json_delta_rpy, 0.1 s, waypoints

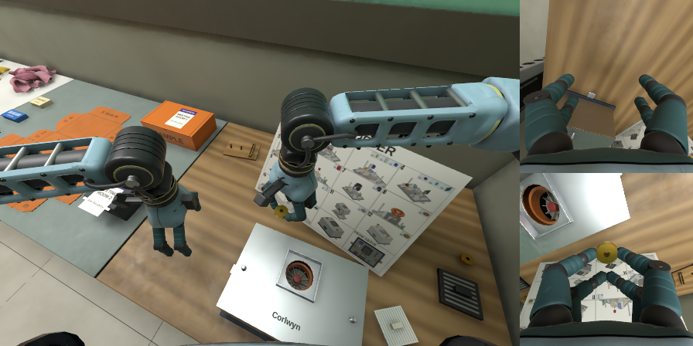R 362 -62 1002, 0 1 -100, 70 71 0, 22, tips 18 -19 130, 19 20 131, -19 6 126, -19 -6 126. L 325 165 967, -1 1 -100, 100 0 -1, 87, tips 19 52 132, 19 -52 131, -19 -51 131, -19 52 131. Base. Camera 136 -5 1393, 63 1 -78, 1 -100 0

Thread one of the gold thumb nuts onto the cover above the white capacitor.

{"right": {"position": {"x": -1.7, "y": 3.0, "z": 0.9}, "rotation": {"roll": -0.3, "pitch": -0.2, "yaw": 0.0}, "grip": 0.07, "thumb": {"thumb_x": 0.0, "thumb_y": 12.0, "thumb_z": -3.9}, "index": {"index_x": 0.0, "index_y": -18.7, "index_z": -6.9}, "middle": {"middle_x": 0.0, "middle_y": -4.7, "middle_z": -2.7}, "ring": {"ring_x": 0.0, "ring_y": 5.2, "ring_z": -2.5}}, "left": {"position": {"x": -1.6, "y": 2.8, "z": 0.1}, "rotation": {"roll": -0.6, "pitch": 0.7, "yaw": 0.0}, "grip": 0.79, "thumb": {"thumb_x": 0.0, "thumb_y": -0.1, "thumb_z": 0.0}, "index": {"index_x": 0.0, "index_y": -0.3, "index_z": -0.1}, "middle": {"middle_x": 0.0, "middle_y": -0.3, "middle_z": -0.1}}, "base": {"forward": -10.6, "left": 13.3, "turn_left": -1.2}}
